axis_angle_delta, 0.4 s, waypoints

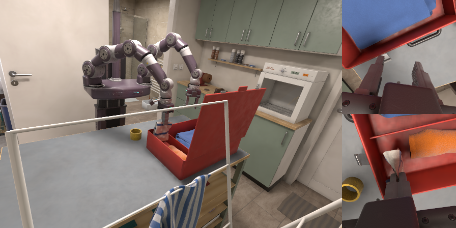R 508 75 1023, 8 4 -100, 100 -1 8, 3. L 447 338 1070, 6 -5 -100, -57 -82 1, 52. Base. Camera 1220 -514 1462, -69 61 -38, 61 78 13

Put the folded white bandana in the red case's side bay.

right position: -1.2 0.1 -6.5; rotation: 0.07 1.00 -0.03 2.3; gripper: 0.0
left position: 0.0 0.0 0.0
base: 0.0 0.0 0.0
